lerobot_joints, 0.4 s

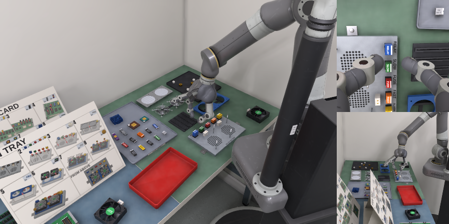R joints -41 1 -10 135 5 45 -20, 358 235 131, 0 20 -98, 90 43 9, 24, tips 0 -25 176, 30 124 158, 0 23 178, -30 123 158. Torso joints 736. Base. Camera -482 576 885, 75 -19 -63, -27 -96 -3
{"j1.pos": -41.1, "j2.pos": 1.2, "j3.pos": -10.3, "j4.pos": 135.1, "j5.pos": 4.9, "j6.pos": 45.3, "j7.pos": -19.6, "grip.pos": 16, "thumb_x.pos": 0.0, "thumb_y.pos": -24.9, "thumb_z.pos": 175.6, "index_x.pos": 30.3, "index_y.pos": 123.7, "index_z.pos": 157.7, "middle_x.pos": 0.0, "middle_y.pos": 22.7, "middle_z.pos": 178.0, "ring_x.pos": -30.3, "ring_y.pos": 123.0, "ring_z.pos": 158.4, "t1.pos": 736.5, "forward.pos": 0.0, "left.pos": 0.0, "turn_left.pos": 0.0}

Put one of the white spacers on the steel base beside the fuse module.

{"j1.pos": -41.1, "j2.pos": 1.5, "j3.pos": -10.3, "j4.pos": 135.0, "j5.pos": 4.9, "j6.pos": 45.3, "j7.pos": -19.8, "grip.pos": 25, "thumb_x.pos": 0.0, "thumb_y.pos": -35.0, "thumb_z.pos": 179.6, "index_x.pos": 30.3, "index_y.pos": 124.7, "index_z.pos": 156.7, "middle_x.pos": 0.0, "middle_y.pos": 33.2, "middle_z.pos": 180.9, "ring_x.pos": -30.3, "ring_y.pos": 125.0, "ring_z.pos": 157.4, "t1.pos": 736.5, "forward.pos": 0.0, "left.pos": 0.0, "turn_left.pos": 0.0}
